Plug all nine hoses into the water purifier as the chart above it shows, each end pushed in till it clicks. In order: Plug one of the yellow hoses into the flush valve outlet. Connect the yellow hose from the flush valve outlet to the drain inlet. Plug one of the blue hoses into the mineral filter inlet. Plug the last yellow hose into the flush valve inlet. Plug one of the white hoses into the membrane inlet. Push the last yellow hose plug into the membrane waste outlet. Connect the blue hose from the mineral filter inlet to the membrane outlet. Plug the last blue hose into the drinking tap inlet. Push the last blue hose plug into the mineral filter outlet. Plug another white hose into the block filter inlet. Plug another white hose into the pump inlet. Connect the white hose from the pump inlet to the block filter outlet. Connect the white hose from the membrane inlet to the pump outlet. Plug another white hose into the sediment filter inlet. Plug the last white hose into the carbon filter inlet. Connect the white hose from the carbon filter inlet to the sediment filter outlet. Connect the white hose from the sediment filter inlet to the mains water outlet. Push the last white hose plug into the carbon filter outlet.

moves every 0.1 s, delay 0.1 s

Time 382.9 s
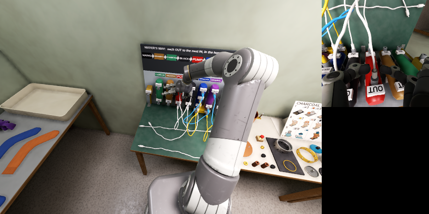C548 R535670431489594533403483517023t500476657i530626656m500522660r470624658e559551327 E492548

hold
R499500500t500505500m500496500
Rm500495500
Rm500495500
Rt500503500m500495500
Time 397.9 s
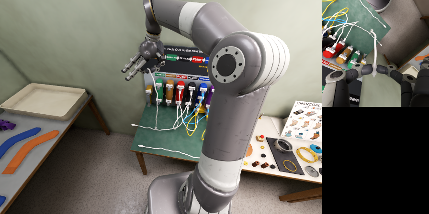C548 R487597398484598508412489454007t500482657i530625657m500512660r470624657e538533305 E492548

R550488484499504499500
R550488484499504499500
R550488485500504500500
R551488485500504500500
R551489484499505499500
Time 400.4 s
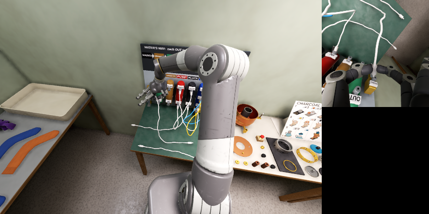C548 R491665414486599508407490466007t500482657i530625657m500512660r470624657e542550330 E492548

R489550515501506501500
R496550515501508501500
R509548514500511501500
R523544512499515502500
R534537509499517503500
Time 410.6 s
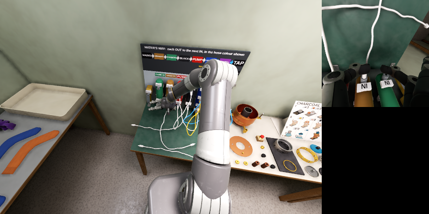C548 R506705425478593530403477500024t500476658i530625657m500523660r470625657e549568345 E492548

R475498475499482498500
R476501474498482499500
R479504475498482499500
R481505474499482499500
R482505474499482499500
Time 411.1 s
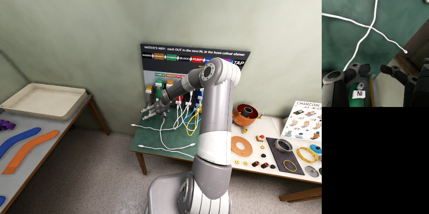C548 R492705411473594519408480467024t500476658i530625657m500523660r470625657e550567344 E492548

R483506474499483498500
R484507475500483498500
R483507474499482498500
R484507473499482498500
R484508473500482498500
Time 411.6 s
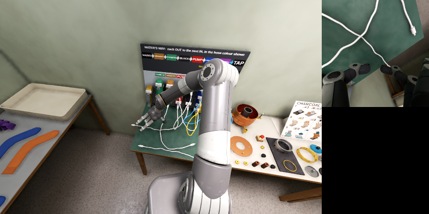C548 R482708397471595509424483437024t500476658i530625657m500523660r470625657e549568345 E492548

R484508473500482499500
R484507474500483499500
R486507474500483498500
R485507473500482498500
R484508472500482498500
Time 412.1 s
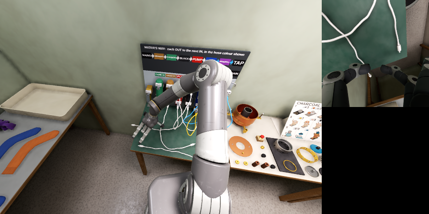C548 R474712382473596500449486415024t500476658i530625657m500523660r470625657e545570347 E492548

R485508473501482498500
R485507473501482498500
R485507473501483499500
R485507473501483499500
R488506477501485499500
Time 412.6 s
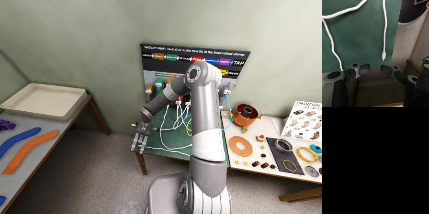C548 R466717366478597493480488403024t500476658i530625657m500523660r470625657e537572349 E492548

R492504484500489499500
R495502491500494499500
R497501496500497500500
R499501497
hold
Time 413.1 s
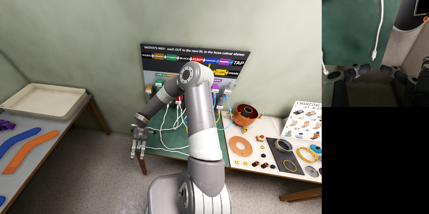C548 R461719358481598490499490401024t500476658i530625657m500523660r470625657e532573349 E492548

R500500500500500500500
hold
hold
hold
R504510499500499500500
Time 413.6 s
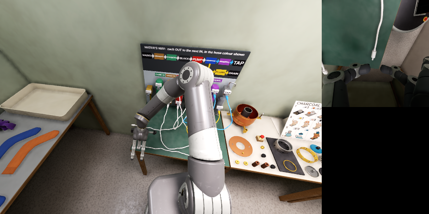C548 R461719358481598490499490401024t500476658i530625657m500523660r470625657e532573349 E492548

R508520499
R508524499500499500500
R506523499
R503520498
R501517499
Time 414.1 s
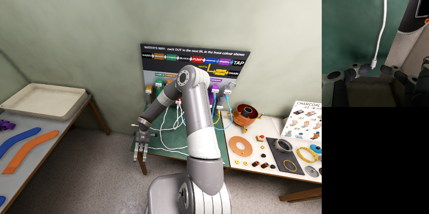C548 R464729358481598490500489401024t500476658i530625657m500523660r470625657e530579352 E492548

R500513501
R500509501
R500507499
Rt500498503
R500505498t500497504
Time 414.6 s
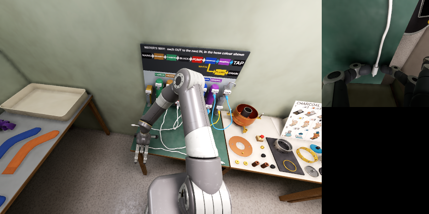C548 R464734358481598491500490400022t500478655i530625657m500523660r470625657e527582354 E492548

Rt500496505
hold
Rt500495506
Rt500500504m500496500
Rt500501503m500495500
Rt500502502m500495500
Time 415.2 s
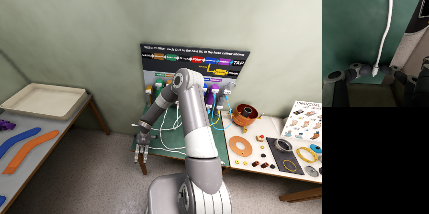C548 R464734359481598491500491400019t500479656i530625657m500521660r470625657e526581354 E492548

Rm500495500
Rm500495500
Rt500501502m500495500
Rt500497502m500499500
Rt500504499i500498502m500489494r500498502
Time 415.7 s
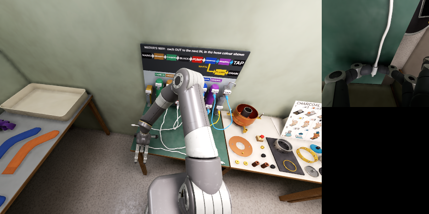C548 R464734359481598491500491400011t500480655i530625657m500515660r470625657e526582354 E492548

Rt500512495i500494505m500478486r500494505
Rt500517492i500492506m500472480r500491508
Ri500492506m500475482r500492507
R500501496t500519491i500492506m500474483r500492506
R500496496i500492505r500492506
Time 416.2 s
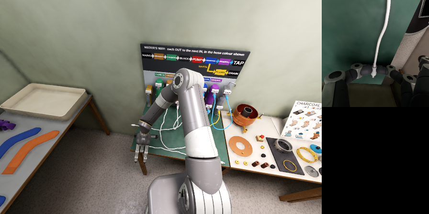C548 R464734358481598491500491400007t500481655i530616664m500511657r470616664e527582354 E492548

R500490498i500492505
R501484500t500515492i500492505m500477486r500497502
R501485500t500512494i500492505m500481489r500496503
R500489500t500509496i500492505m500486493
Rt500507496i500491504m500488494r500498501
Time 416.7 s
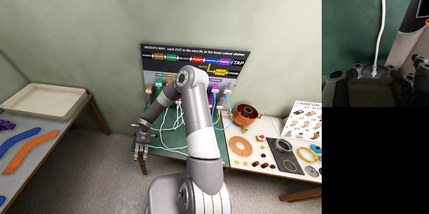C548 R464728358481598490500490401006t500482656i530603672m500512659r470606671e530578352 E492548

Rt500508496i500492504r500501499
hold
Ri500497501r500505497
Ri500508496r500508495
Ri500519489
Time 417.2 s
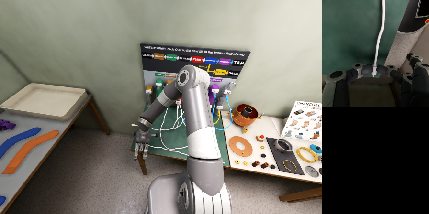C548 R464728358481598490500490401007t500482657i530594676m500512660r470603673e530578352 E492548

Ri500519489r500508495
Ri500518488r500507495
Ri500515489r500508494
Ri500512490r500510492
Rr500511491
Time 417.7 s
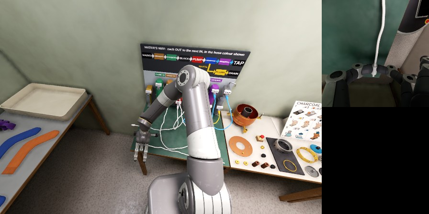C548 R464728358481598490500490401007t500482657i530622659m500512660r470614666e530578352 E492548

R500499500i500502498r500510491
hold
hold
hold
R502490507500504500500
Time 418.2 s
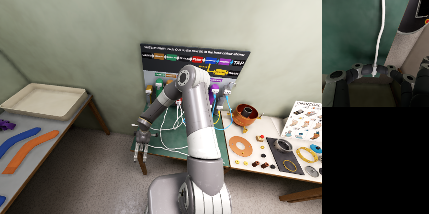C548 R464727358481598490500490401007t500482657i530624657m500512660r470625656e531577352 E492548

R505479515500510500500
R509472522500514500500
R510471525500517499500
R510475527500518499500
R510480527500518500500
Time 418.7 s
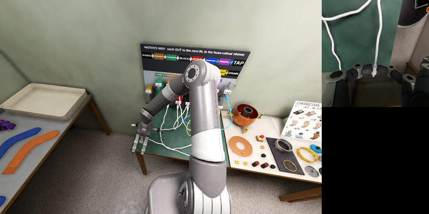C548 R467716366480598494480490402007t500482657i530624657m500512660r470626656e536570347 E492548

R511486528501518500500
R511491528501518499500
R510495528500518499500
R510497528500518499500
R511498527500518499500
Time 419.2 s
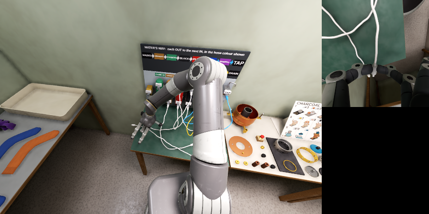C548 R474709384480598502445491417007t500482657i530624657m500512660r470626656e539566345 E492548

R510499527501518499500
R509499527501518500500
R510500527501518500500
R511500528500518499500
R511500528500518499500
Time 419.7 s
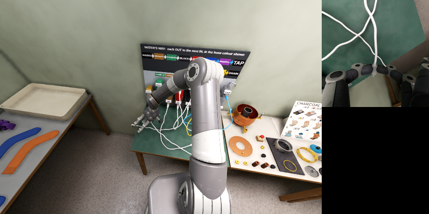C548 R480709399483598509420491441007t500482657i530624657m500512660r470626656e537566345 E492548

R510500528500518499500
R510500527501518499500
R511500527501519499500
R510500527500518500500
R510500528500518500500
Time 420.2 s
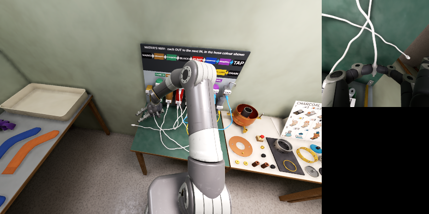C548 R486709414488598514404492473007t500482657i530624657m500512660r470626656e533570347 E492548

R511500528500518499500
R511501529500518499500
R510501529500517499500
R508504525500510500500
R505505520501503500500
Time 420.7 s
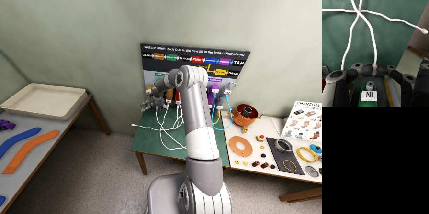C548 R491709430494599515400493506007t500482657i530624657m500512660r470626656e529576351 E492548

R502504512
R501501506
R500500502
hold
R500500500500501500500
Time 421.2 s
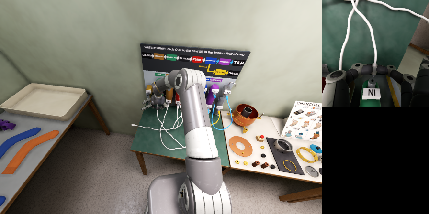C548 R492711435494598516400493506007t500482657i530624657m500512660r470626656e528581353 E492548

hold
hold
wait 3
R502498504502500503500
R503497507503500507500
R503497508
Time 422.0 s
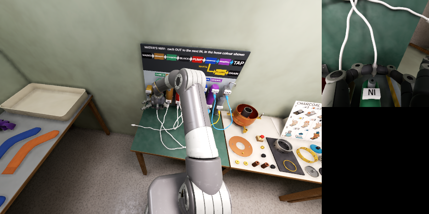C548 R493711435493598517401491507007t500482657i530624657m500512660r470626656e530581353 E492548

R502500507501500502500
R499502505
R500502503
R501502503
R500502503
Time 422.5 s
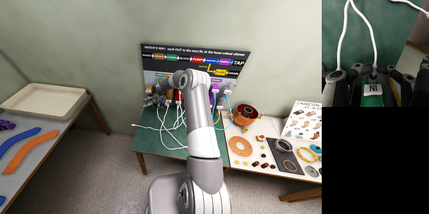C548 R493710439488597520401486507007t500482657i530624657m500512660r470626656e533582354 E492548

R500501503
R500499502
R501499501
hold
hold
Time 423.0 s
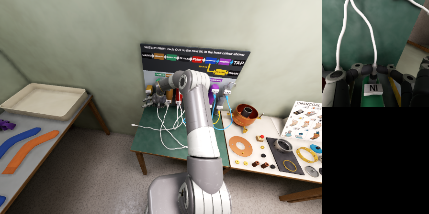C548 R493711440488597520401486507007t500482657i530624657m500512660r470626656e533584355 E492548

R500499501
R501499502
R501499504
R502499505
R503498506
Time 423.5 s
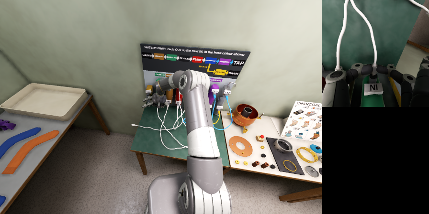C548 R493711441488597519401486507007t500482657i530624657m500512660r470626656e533584355 E492548

R503498507
R503499507
hold
hold
hold
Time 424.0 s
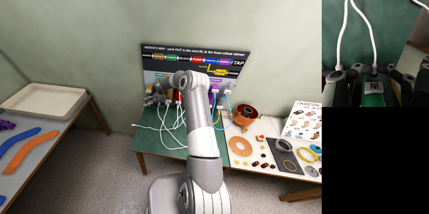C548 R494711442488597519401486507007t500482657i530624657m500512660r470626656e534585355 E492548

R501500502t500504498i500501499m500493497
R500500500t500499500i500501500m500499500
R499502497503503500500t500498500m500501500
R498504495507506499500t500497500m500502500
R498505492508508499500t500496500i500501500m500503500
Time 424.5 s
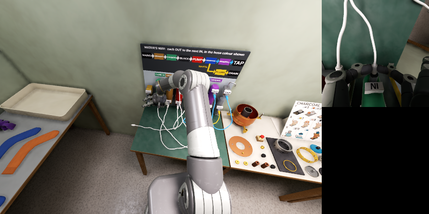C548 R493711441488597522401486508010t500480657i530624658m500514660r470626656e533583354 E492548

R498505492507507499500t500495500m500507499
R499503495505504500500t500495500m500507499r500499501
R499501498502502500500t500499501m500504500
R500500500t500501501
hold
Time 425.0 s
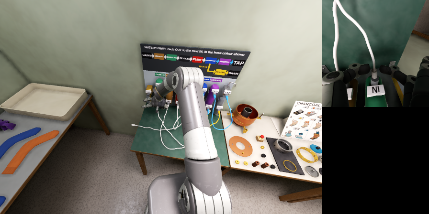C548 R493713439492594533402486517022t500475657i530623658m500521660r470625656e525577351 E492548

Rt500506500m500496500
Rt500506500m500495500
Rm500495500
Rt500499500m500495500
Rt500499500m500499500
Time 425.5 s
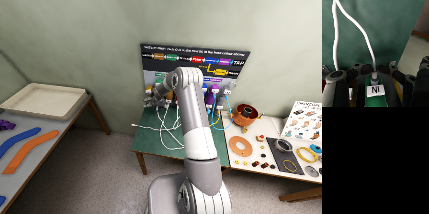C548 R493713439492594533402486517013t500481658i530623658m500517660r470625656e525578351 E492548

Rt500503498i500499500m500493496r500497503
Rt500512494i500496503m500483490r500493506
Rt500511495i500492506m500485492r500493506
Ri500493505m500489494r500492506
R501498503t500509496i500496503m500488494r500492506
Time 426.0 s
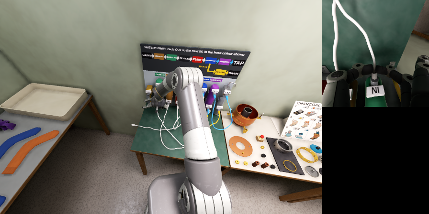C548 R493713438492594533402486517002t500484656i530615665m500509657r470620661e525578351 E492548

R502497505t500510495i500499501m500486493r500492506
R503497508t500510495i500501499r500492505
R505497512t500510495i500501499r500492505
R507497515r500492505
R508496517t500509496i500502498m500487494r500492505
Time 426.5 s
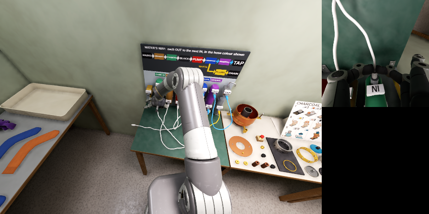C548 R493712440492594532402486517002t500484657i530606672m500510657r470607670e526578352 E492548

R509495518t500508497m500488495r500492504
R510494522t500507497m500489496
R511495522t500506497i500505497m500490496r500496502
R511495520m500491496r500496501
R506497511t500506498m500491497r500497501
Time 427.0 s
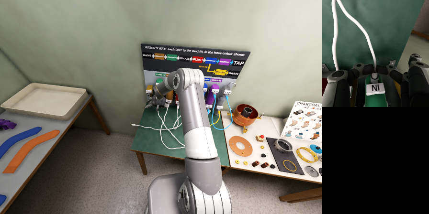C548 R494712442492595532402486517003t500485657i530603674m500511658r470597675e527580354 E492548

R502499502t500506497m500489496
R500500499t500507497m500488495
R499500498t500506497m500489495
R500500498t500505497m500490496
R499500498t500505497m500491496
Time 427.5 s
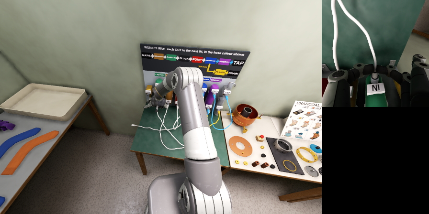C548 R493712439492594533402486517002t500485657i530607671m500511658r470594676e525577351 E492548

Rt500504498m500492497
R499501498m500493497
Rt500503498m500494498
Ri500501499m500495498r500501500
Rt500503499i500502499m500496499r500502499
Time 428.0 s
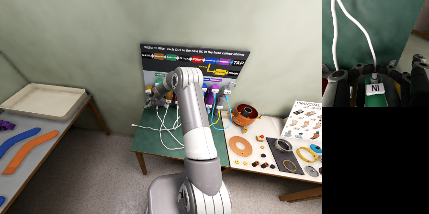C548 R493712439492594533402486517003t500485658i530607671m500511659r470594676e525578351 E492548

Rt500500499i500505496m500500499r500509496
Rt500495500i500512491m500506500r500520489
R500500498t500492500i500509493m500511500r500521487
R501500499t500492500i500511491m500510501r500519486
Ri500509492r500512490
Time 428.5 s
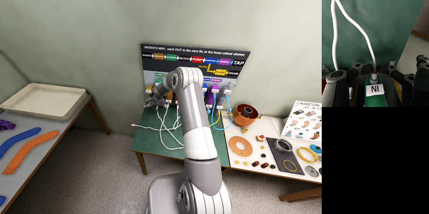C548 R493712439492594533402486517012t500481658i530616665m500516659r470612667e525577351 E492548

hold
hold
hold
hold
R500498499
R500490492500501500500
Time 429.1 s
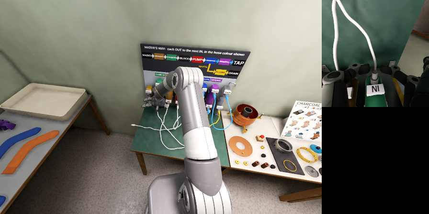C548 R493712439492594533402486517023t500475658i530624657m500522660r470624657e525577351 E492548

R500482482500503500500
R500482468499508499500
R499488456498512498500
R498491451498515498500
R499491449497516498500
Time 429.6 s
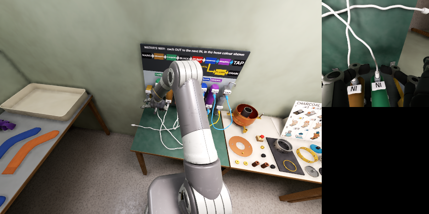C548 R493705426496595532405487528023t500475658i530624657m500522660r470624657e518565343 E492548

R502491449497517498500
R504491451497517498500
R506490451497517498500
R509490451497517498500
R512489452497517498500
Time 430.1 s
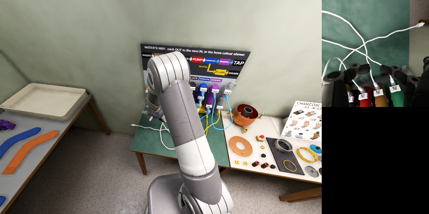C548 R495700398508596528418491556023t500475658i530625657m500522660r470624657e504552325 E492548

R514489453496517498500
R517490454496517498500
R519491454496517499500
R520491454496517499500
R521492456496517499500
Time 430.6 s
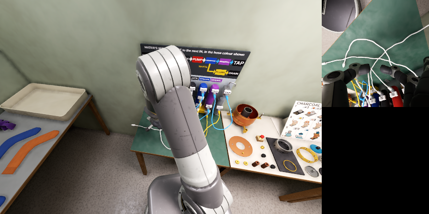C548 R503694372517597518440495580023t500475658i530625657m500522660r470624657e502542310 E492548

R523495458496517499500
R526497461497517500500
R529500467497518500500
R531503473496518500500
R534508479496518500500
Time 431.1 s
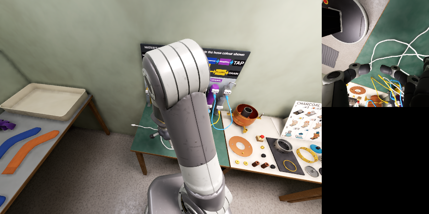C548 R517692350521597507469500595023t500475658i530625657m500522660r470624657e507536301 E492548

R536511483497517501500
R539513487497517501500
R542516489497517501500
R543518490498517501500
R544519488498516501500
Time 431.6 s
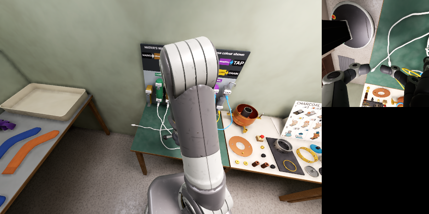C548 R537698340519598494503505600023t500475658i530625657m500522660r470624657e514538310 E492548

R544519484498515501500
R543519481498515501500
R542519478499514501500
R538519480501513501500
R528520495508508498500
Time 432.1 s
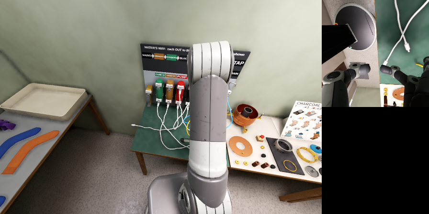C548 R561709331514598486531509594023t500475658i530625657m500522660r470624657e532546325 E492548

R516520511513503495500
R507515515512500495500
R503509511508500496500
R502505506505500498500
R501503503
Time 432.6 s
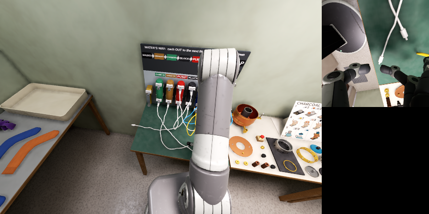C548 R570718334519598500539492592023t500475658i530625657m500522660r470624657e540553333 E492548

R500501502501500499500
hold
hold
R500500500
hold
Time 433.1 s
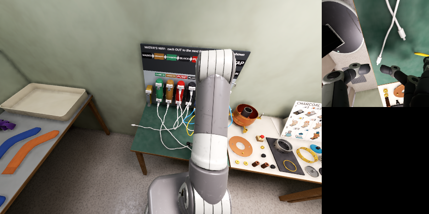C548 R571719335520598502539490592023t500475658i530625657m500522660r470624657e539554335 E492548

hold
R504509503500507500500
R507519507500513500500
R509525510500512500500
R509524511500508500500
